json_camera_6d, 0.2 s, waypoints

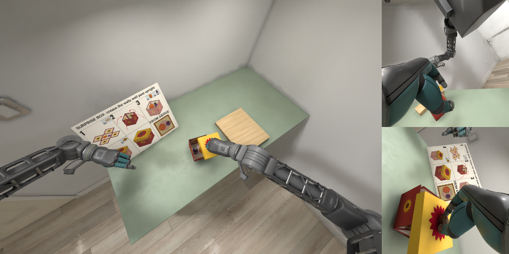R 108 88 625, -4 -7 100, -97 -23 -6, 8, tips 15 31 124, 16 63 125, 6 46 62, -11 43 56. L -257 169 534, 60 49 63, -77 17 61, 20, tips 15 -23 124, 15 -72 126, 6 -43 74, -10 -41 66. Base. Head 0 62. Camera 734, 0 -47 -88
{"right": {"position": [0.108, 0.088, 0.625], "rotation": [-0.230, 0.971, 0.063, -0.972, -0.227, -0.059], "gripper": 0.008, "thumb": [0.015, 0.031, 0.124], "index": [0.016, 0.063, 0.125], "middle": [0.006, 0.046, 0.062], "ring": [-0.011, 0.043, 0.056]}, "left": {"position": [-0.257, 0.169, 0.534], "rotation": [-0.195, 0.856, -0.479, -0.774, 0.166, 0.611], "gripper": 0.020, "thumb": [0.015, -0.023, 0.124], "index": [0.015, -0.072, 0.126], "middle": [0.006, -0.043, 0.074], "ring": [-0.010, -0.041, 0.066]}, "base": [0.000, 0.000, 0.000], "head": [0.000, 1.083]}

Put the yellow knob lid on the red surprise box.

{"right": {"position": [0.083, 0.092, 0.634], "rotation": [-0.273, 0.958, 0.091, -0.954, -0.257, -0.157], "gripper": 0.000, "thumb": [0.015, 0.039, 0.122], "index": [0.016, 0.055, 0.123], "middle": [0.006, 0.046, 0.062], "ring": [-0.011, 0.043, 0.056]}, "left": {"position": [-0.258, 0.169, 0.534], "rotation": [-0.194, 0.854, -0.484, -0.776, 0.168, 0.608], "gripper": 0.020, "thumb": [0.015, -0.023, 0.125], "index": [0.015, -0.072, 0.126], "middle": [0.006, -0.043, 0.074], "ring": [-0.010, -0.041, 0.066]}, "base": [0.000, 0.000, 0.001], "head": [0.003, 1.082]}
